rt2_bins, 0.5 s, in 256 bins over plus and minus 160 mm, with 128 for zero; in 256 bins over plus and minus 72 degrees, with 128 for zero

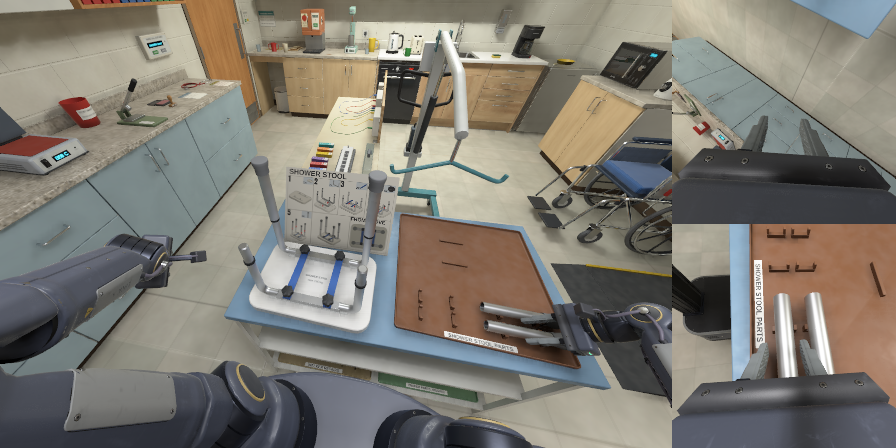R 382 -480 58, 13 59 -80, 99 -6 11, 44. L 309 501 241, 40 50 -77, -82 -17 -54, 45. Base. Camera 51 13 728, 69 12 -71, 18 -98 0

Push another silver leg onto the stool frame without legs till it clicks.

0 132 134 104 127 128 129 152 128 128 128 128 128 128 150 128 128 128
